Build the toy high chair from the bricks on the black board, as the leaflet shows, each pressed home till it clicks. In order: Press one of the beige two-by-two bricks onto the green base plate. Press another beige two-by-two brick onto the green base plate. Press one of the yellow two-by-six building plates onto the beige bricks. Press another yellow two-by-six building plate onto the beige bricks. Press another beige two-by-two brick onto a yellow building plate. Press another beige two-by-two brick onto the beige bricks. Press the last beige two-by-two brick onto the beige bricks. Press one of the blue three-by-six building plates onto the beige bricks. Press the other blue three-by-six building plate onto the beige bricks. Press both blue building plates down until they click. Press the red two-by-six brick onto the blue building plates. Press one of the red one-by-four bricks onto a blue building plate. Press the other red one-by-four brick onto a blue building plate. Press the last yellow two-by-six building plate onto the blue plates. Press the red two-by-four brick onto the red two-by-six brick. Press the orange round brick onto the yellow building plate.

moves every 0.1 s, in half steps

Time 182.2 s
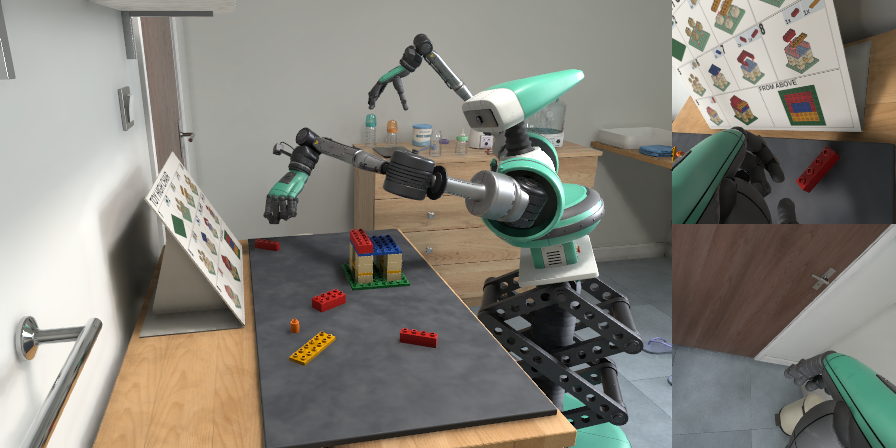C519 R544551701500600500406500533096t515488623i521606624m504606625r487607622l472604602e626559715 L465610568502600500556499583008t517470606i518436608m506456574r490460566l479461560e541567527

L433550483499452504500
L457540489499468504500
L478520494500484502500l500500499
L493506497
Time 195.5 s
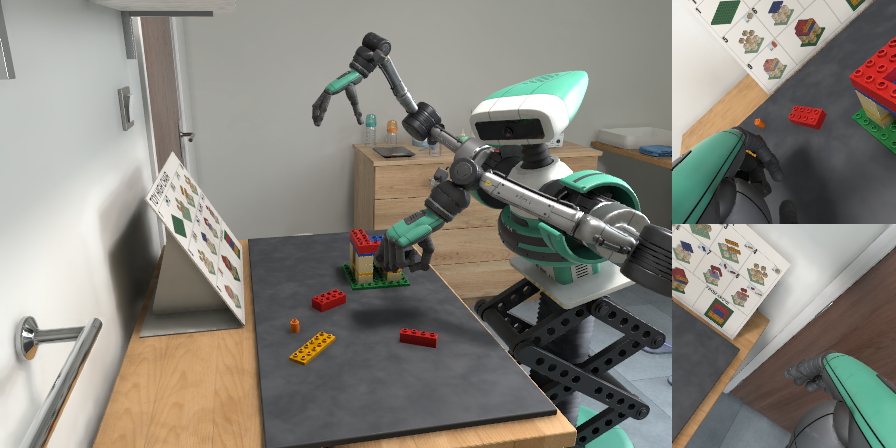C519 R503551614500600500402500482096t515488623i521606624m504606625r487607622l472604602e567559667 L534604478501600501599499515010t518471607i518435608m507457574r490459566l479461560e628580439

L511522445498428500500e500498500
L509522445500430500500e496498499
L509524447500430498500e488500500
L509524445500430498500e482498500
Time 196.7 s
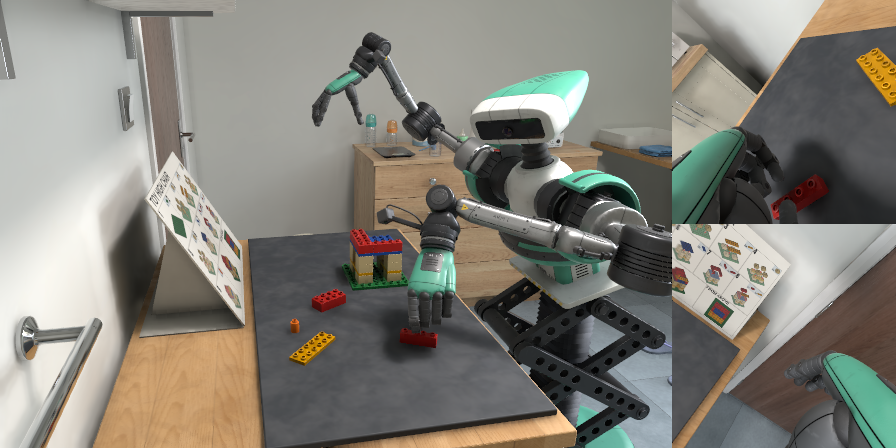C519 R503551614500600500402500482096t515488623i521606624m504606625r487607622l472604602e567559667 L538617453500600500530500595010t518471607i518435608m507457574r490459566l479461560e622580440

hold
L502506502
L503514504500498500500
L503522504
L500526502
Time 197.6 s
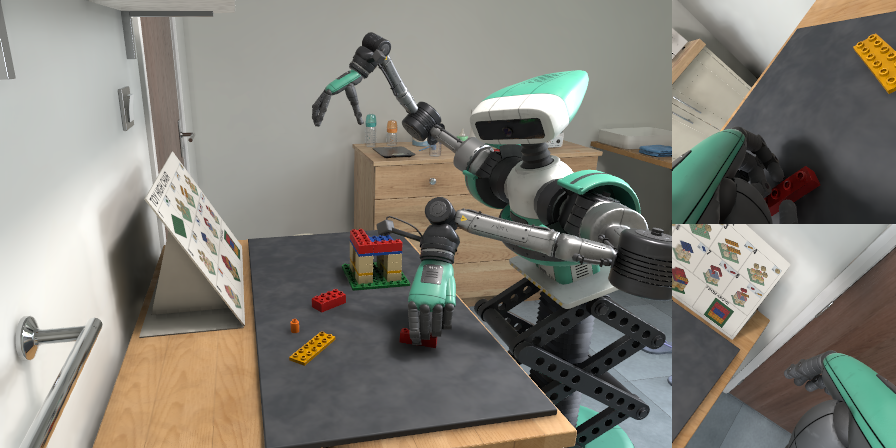C519 R503551614500600500402500482096t515488623i521606624m504606625r487607622l472604602e567559667 L539623453500600500529500596010t518471607i518435608m507457574r490459566l479461560e623581440

L500500500
hold
Lt500497500i500503500
Lt500495500i501505500
hold
Lt500497500i501505500
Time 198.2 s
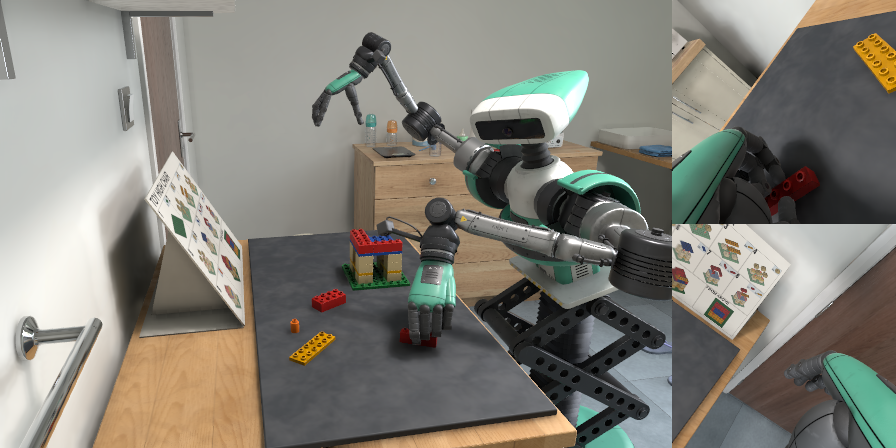C519 R503551614500600500402500482096t515488623i521606624m504606625r487607622l472604602e567559667 L539623453500600500529500596004t518467607i518439608m507457574r490459566l479461560e623582440

Lt500500499i500503499
Lt501493495i501509495m500500498r500500498l500499498
Lt502486491i503514491m500500497r500500497l501500497
Lt502484491i503515490m500500497l501500497
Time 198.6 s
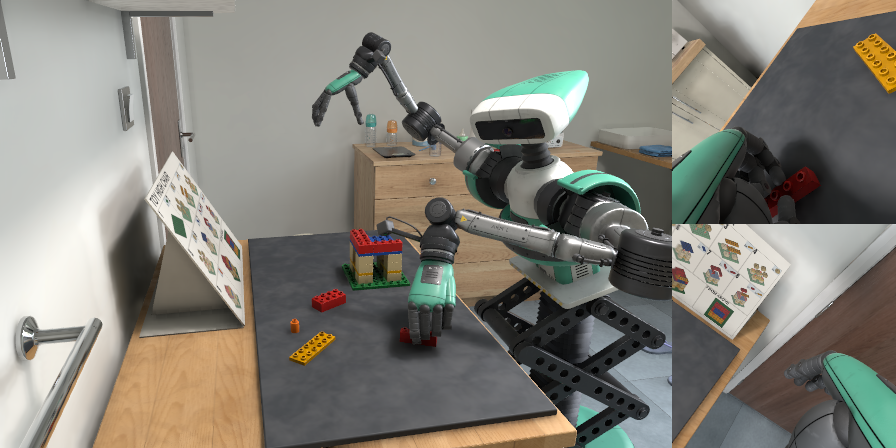C519 R503551614500600500402500482096t515488623i521606624m504606625r487607622l472604602e567559667 L539623453500600500529500596003t518467606i518440607m507457572r490459564l479461558e623582440

L500498502t502482491i504517490m500500497r500500497l501499497
L501488504500504500500m500500497r500500497l501500497
L498476511500510500500m500500497l500500498
L496464527500526500500t501482489m500500497r500500497l500500498
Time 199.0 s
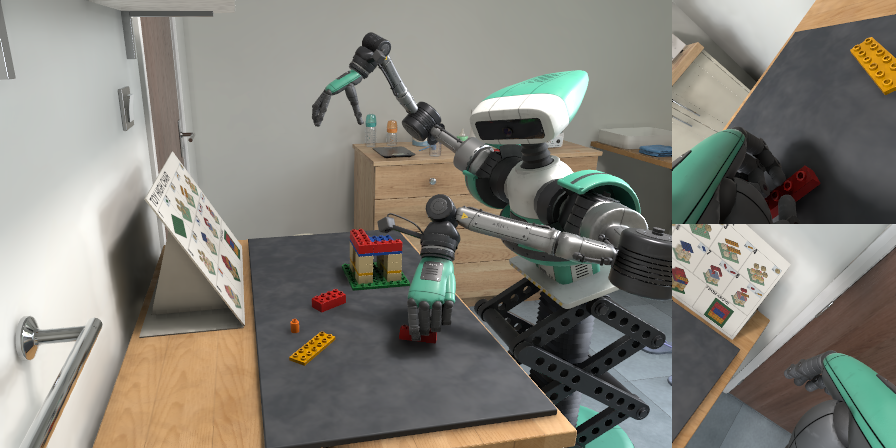C519 R503551614500600500402500482096t515488623i521606624m504606625r487607622l472604602e567559667 L539621454500600500532500595003t519467607i518441608m507457568r491460561l479461555e623581440

L493458546500542500500
L492454561500558500500m500500497r500499497l500499498
L490454570500566502500
L490456571500568502500
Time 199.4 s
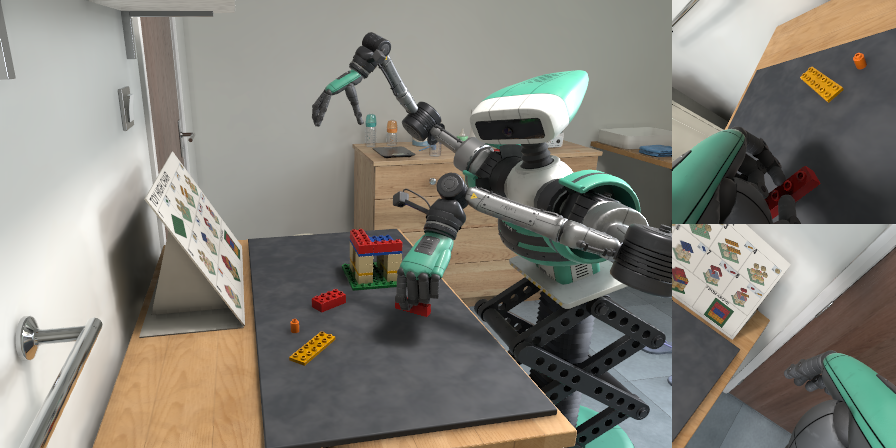C519 R503551614500600500402500482096t515488623i521606624m504606625r487607622l472604602e567559667 L537612466500600499564500577003t518467606i518441608m507457565r491459558l479460552e624580440

L490460571502568500500i504518489m500499498r499499498l500499499e504488499
L489462574502570500500e501488504
L489462574502570500500e497488505
L489468574502570500500e489490504
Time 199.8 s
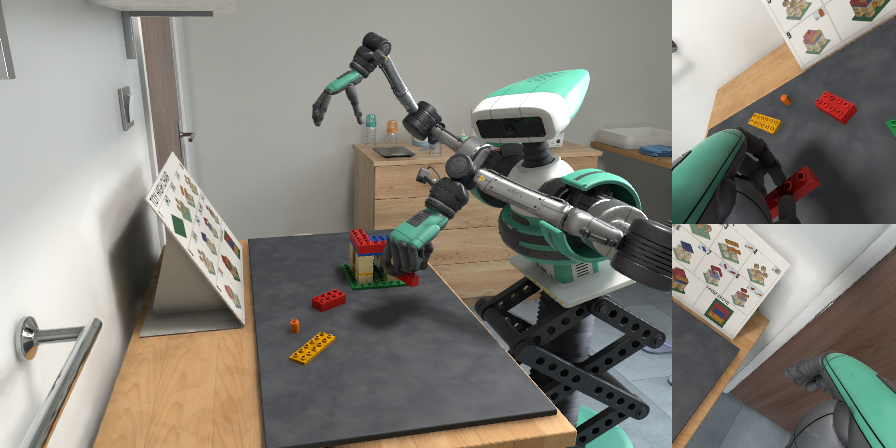C519 R503551614500600500402500482096t515488623i521606624m504606625r487607622l472604602e567559667 L535604481500600500593500537003t518467607i518441608m507456563r490458556l478459551e624577440

L488468572502568500500e485488505
L488468572502568502500
L489468574502570502500
L489470574502570500500
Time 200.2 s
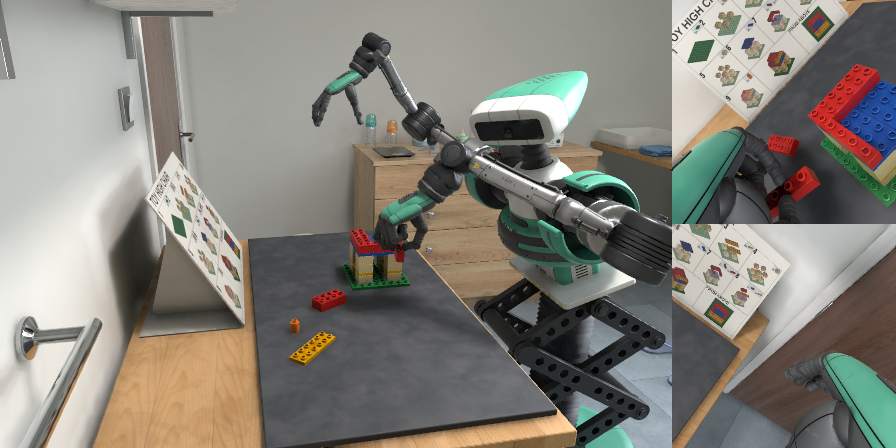C519 R503551614500600500402500482096t515488623i521606624m504606625r487607622l472604602e567559667 L532598495500600500599500489003t518467607i518441608m507456563r490458556l478459551e619575441

L489474574500570500500
L488478572500568500500
L488478572502568500500e449488521
L489480574502568500500e444486526
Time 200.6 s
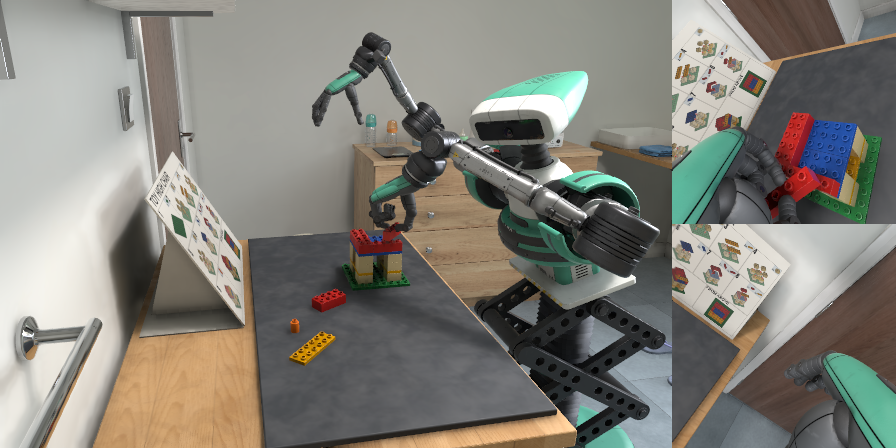C519 R503551614500600500402500482096t515488623i521606624m504606625r487607622l472604602e567559667 L530593510501600499583499444003t518467607i518441608m507456563r490458556l478459551e609573445

L489484574502570502500e437490531
L489492574500570500500e432496537
L488498572500568500500
L488516568500564500500
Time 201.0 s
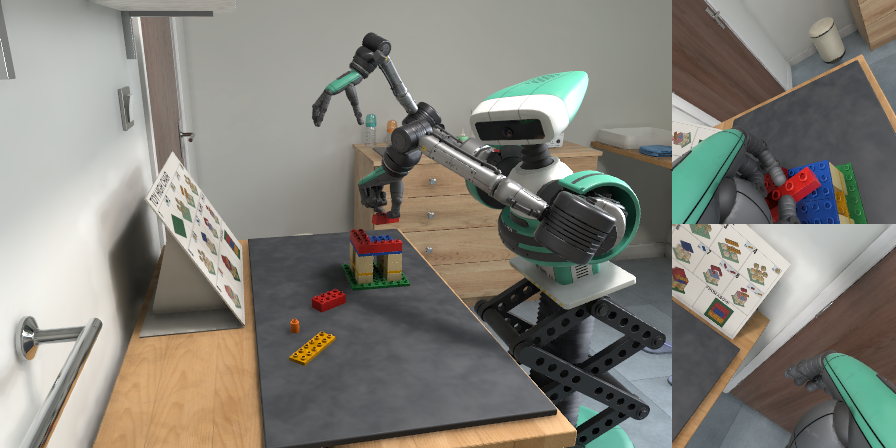C519 R503551614500600500402500482096t515488623i521606624m504606625r487607622l472604602e567559667 L528591526501600499546499411003t518467607i518441609m507456563r490458556l478459551e595571453

L490536561502558500500
L496548540500538500500
L499546516500518502500
L500528502t500482490i504518487m500499500r500499499
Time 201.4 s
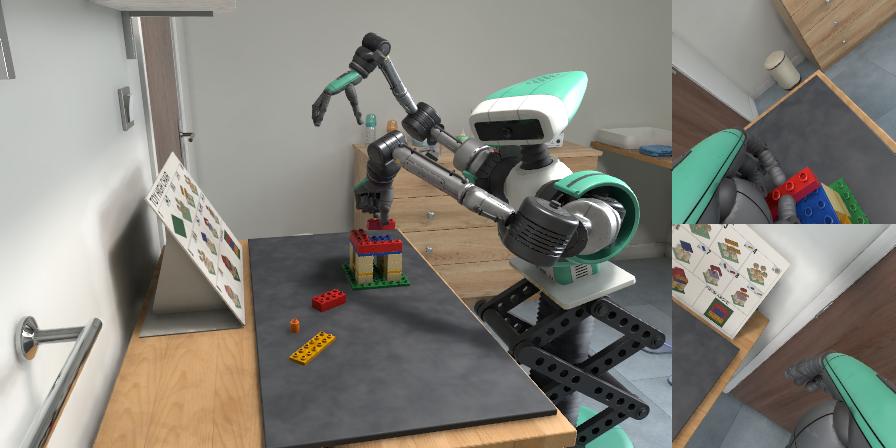C519 R503551614500600500402500482096t515488623i521606624m504606625r487607622l472604602e567559667 L526599534501600499519499402003t518467606i518441609m507456563r490458556l478459551e587576458

hold
L500500500
L500500500
L500500500500500498500
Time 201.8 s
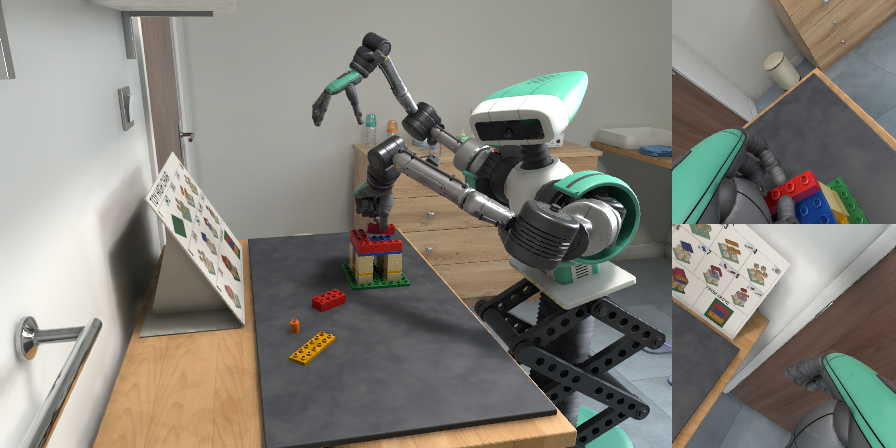C519 R503551614500600500402500482096t515488623i521606624m504606625r487607622l472604602e567559667 L526600534500600499518499402004t517466607i519441609m507455563r490457556l478459551e587576458

L494502499497498486500e487490515
L490504502497498478500
L490504502496498482500
L494506501498500492500
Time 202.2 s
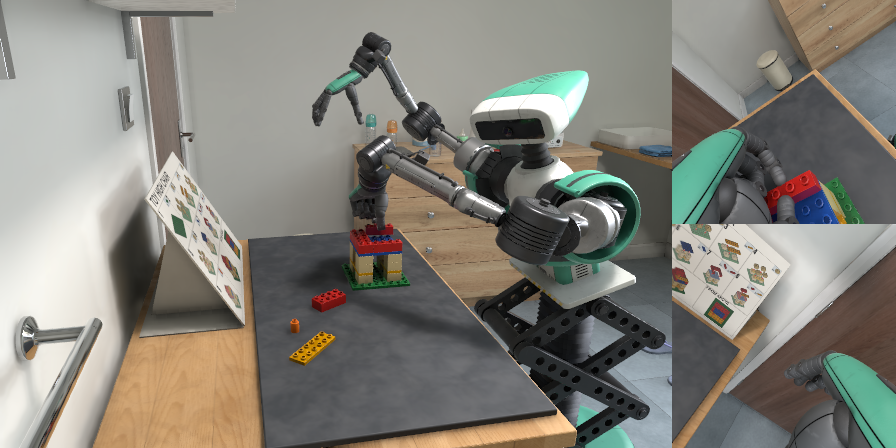C519 R503551614500600500402500482096t515488623i521606624m504606625r487607622l472604602e567559667 L525601535511599498519496402004t517466607i519441609m507455563r490457556l478459551e584575461

L498504498
L500504498
L500504500
L500506500
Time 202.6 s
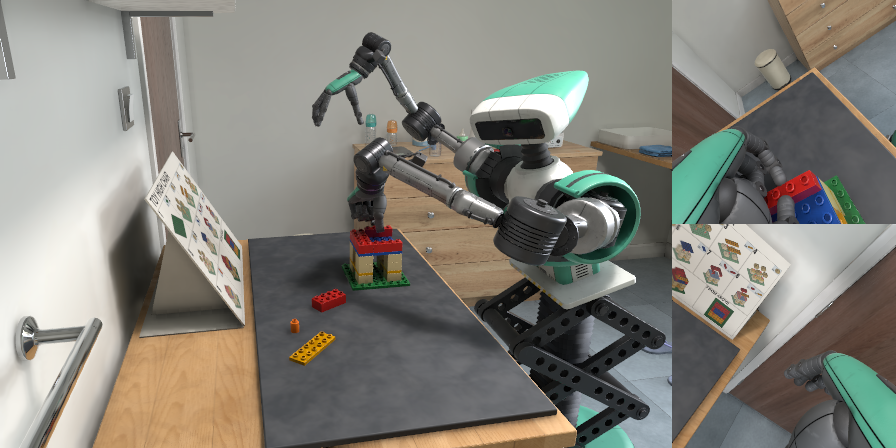C519 R503551614500600500402500482096t515488623i521606624m504606625r487607622l472604602e567559667 L525602534512599498519496402004t517466607i519441609m507455563r490457556l478459551e583576462

L500516500
L500528500
L500538500t502483491
L500544500t502482490i503518489
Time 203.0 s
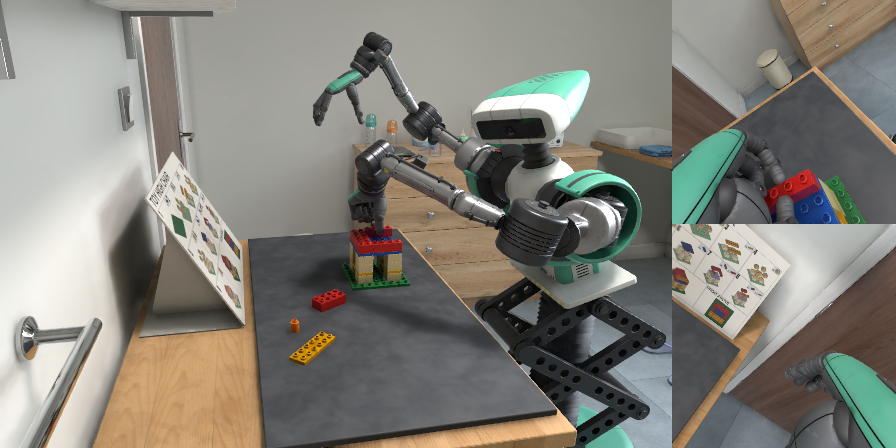C519 R503551614500600500402500482096t515488623i521606624m504606625r487607622l472604602e567559667 L525603535511599498519496402004t517467606i519440607m507455563r490457556l478459551e584577461

L500540498
L500528498
L500516500
L498508500
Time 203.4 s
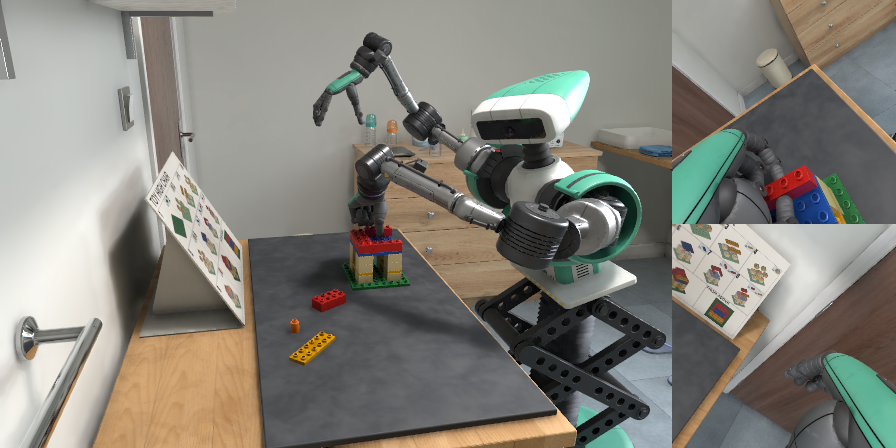C519 R503551614500600500402500482096t515488623i521606624m504606625r487607622l472604602e567559667 L525605534511599498519496402004t517467605i519440607m507455563r490457556l478459551e584578461

L500506500
L500506500
hold
hold
L500502500
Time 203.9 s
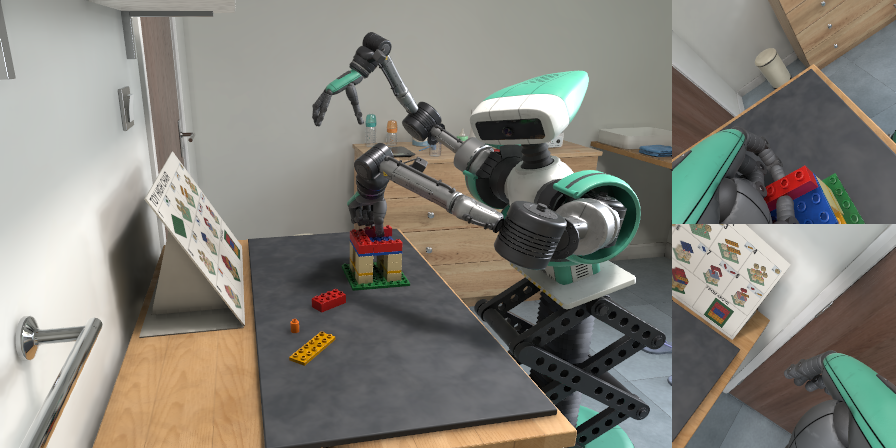C519 R503551614500600500402500482096t515488623i521606624m504606625r487607622l472604602e567559667 L525605534511599498519496402004t517466605i519440608m507455563r490457556l478459551e584577461

L500498500
L500488500e500490502
L500478500e499484504
L500480500
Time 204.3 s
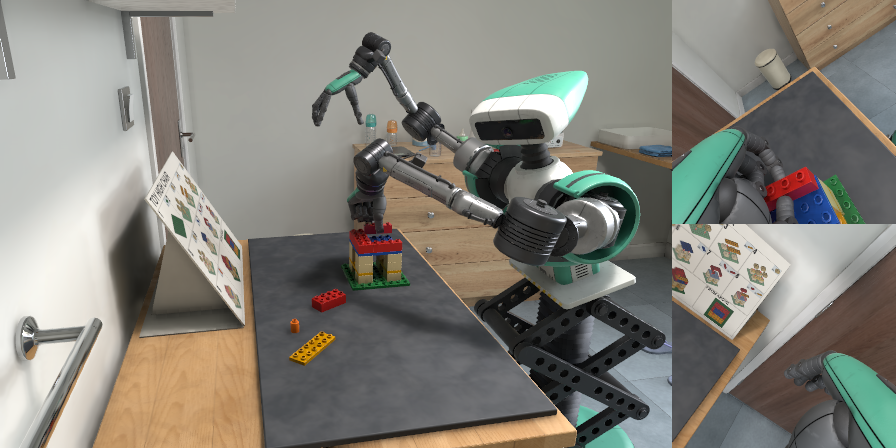C519 R503551614500600500402500482096t515488623i521606624m504606625r487607622l472604602e567559667 L525602534512599498519495402004t517466606i519440608m507455563r490457556l478459551e583576461

hold
hold
hold
L502504500509490502500
L504508499517480505500
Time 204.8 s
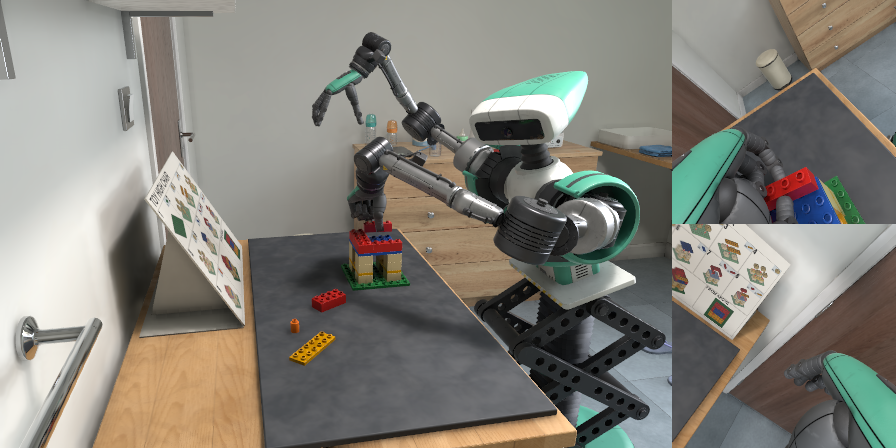C519 R503551614500600500402500482096t515488623i521606624m504606625r487607622l472604602e567559667 L525602535511599500521497402004t516466606i519440608m507455563r490457556l478459551e584576461

L504510497515484503500
L502510498
L498510500
hold
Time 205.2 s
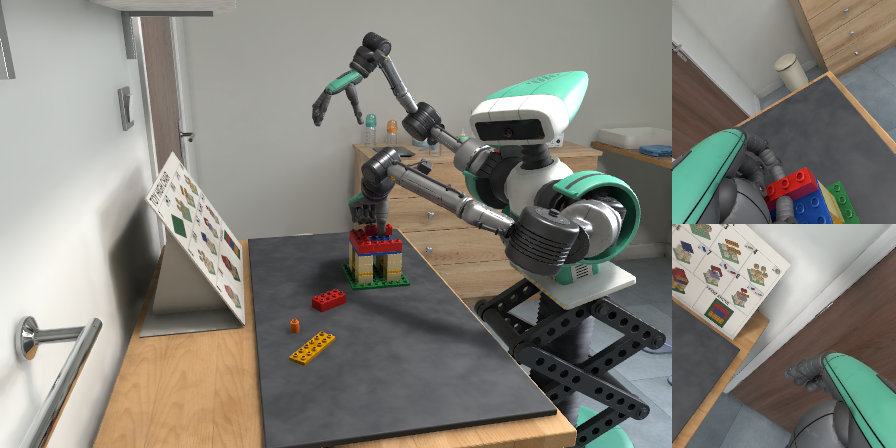C519 R503551614500600500402500482096t515488623i521606624m504606625r487607622l472604602e567559667 L525604534510599507528504404004t516466606i519440608m507455563r490457556l478459551e587579457

L498506500
L500508500
L502516500
L502526500
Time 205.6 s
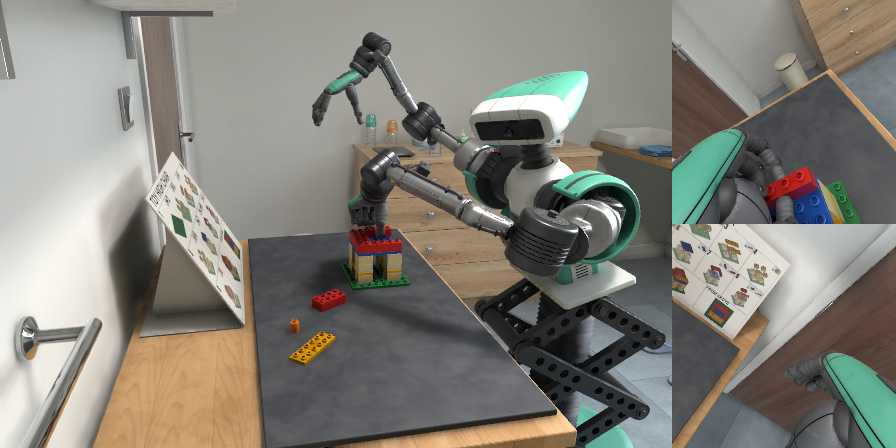C519 R503551614500600500402500482096t515488623i521606624m504606625r487607622l472604602e567559667 L524605535509599507528504404004t517466606i519440608m507455563r490457556l478459551e587579457

L502534500
L502538500
L500538500
hold
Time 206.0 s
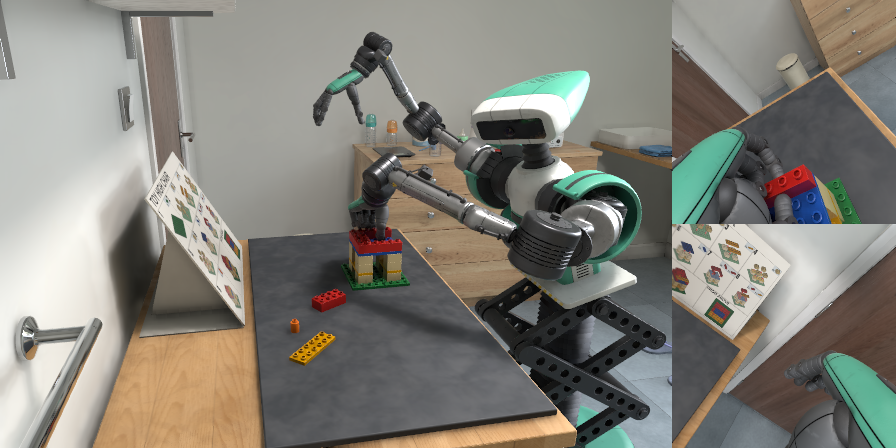C519 R503551614500600500402500482096t515488623i521606624m504606625r487607622l472604602e567559667 L525606534508599508528505404003t517465603i519440606m507455563r490457556l478459551e588580457

L500524502t503484494i502518492
L500514502e502494500
L500512502e502496500
hold
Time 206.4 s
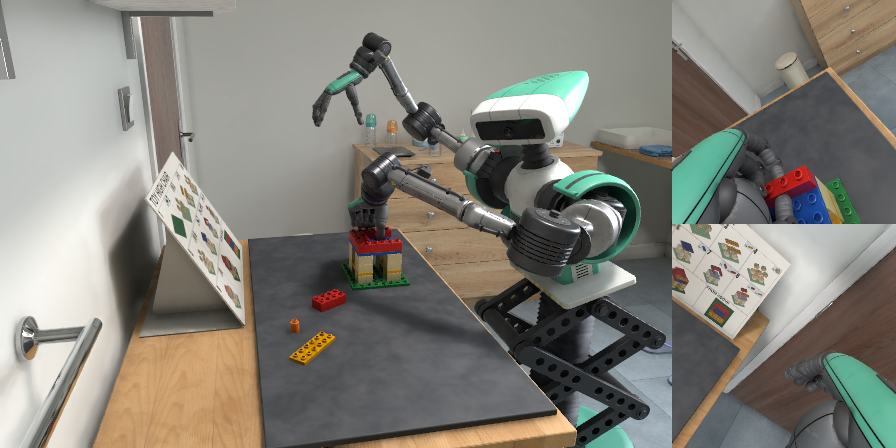C519 R503551614500600500402500482096t515488623i521606624m504606625r487607622l472604602e567559667 L525606534509599507528504404003t517465604i520440607m507455563r490457556l478459551e588579457

hold
hold
L500508502t502487494i501514493
L500502502t500496498i500505498
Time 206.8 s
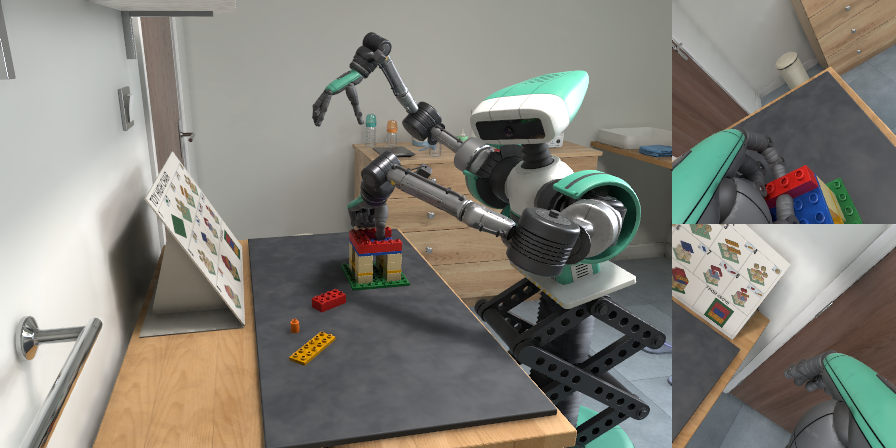C519 R503551614500600500402500482096t515488623i521606624m504606625r487607622l472604602e567559667 L524606534508599507528504404003t518466605i523441607m507455563r490457556l478459551e588579457

L503494504t499501500i499500500
L504488501t499502500i496498500
L499470496502498500500t500503500i499498500
L495458485500496500500t500503500i499497500
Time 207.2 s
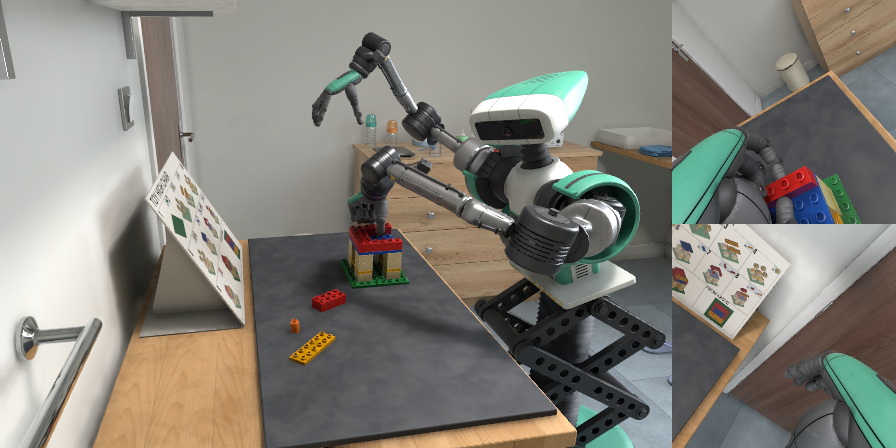C519 R503551614500600500402500482096t515488623i521606624m504606625r487607622l472604602e567559667 L524602534509599507529504404006t516468605i520439608m507455563r490457556l478459551e587578457

L484458452498488500500t500503500i499496500
L470466416498480502500
L460482388497472505500i499498499e532492475
L456498376496470503500m500500501r500500501e535496474
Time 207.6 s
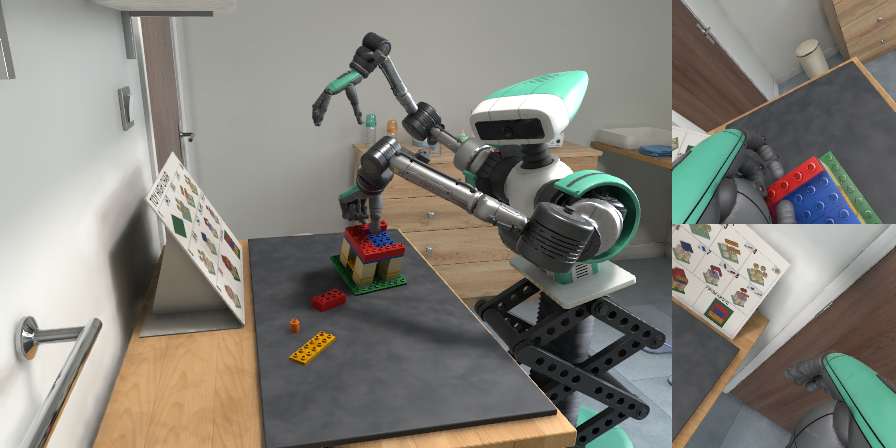C519 R503551614500600500402500482096t515488623i521606624m504606625r487607622l472604602e567559667 L518596517506600507543503410011t516471605i519434608m507455563r490457556l478459551e591576454

L455510372495470503500i500500499e532504477
L455518372495470503500e523506483
L455524374495470503500e521510485
L455524374495470503500i501502499e512506491
